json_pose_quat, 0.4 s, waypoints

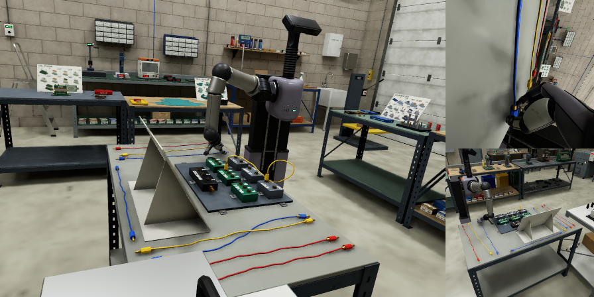R 77 -335 11, -14 73 -67, -98 -19 0, 11, tips 13 23 104, 13 56 105, 5 37 62, -8 33 55. Base. Camera 1603 -760 503, -92 26 -29, 24 97 8
{"arm": {"position": [0.077, -0.335, 0.011], "rotation": [0.260, -0.704, 0.582, 0.313], "gripper": 0.011, "thumb": [0.013, 0.023, 0.104], "index": [0.013, 0.056, 0.105], "middle": [0.005, 0.037, 0.062], "ring": [-0.008, 0.033, 0.055]}, "base": [0.000, 0.000, 0.000]}

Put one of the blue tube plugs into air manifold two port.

{"arm": {"gripper": 0.000, "thumb": [0.013, 0.029, 0.104], "index": [0.013, 0.050, 0.105], "middle": [0.005, 0.037, 0.063], "ring": [-0.008, 0.033, 0.056]}}
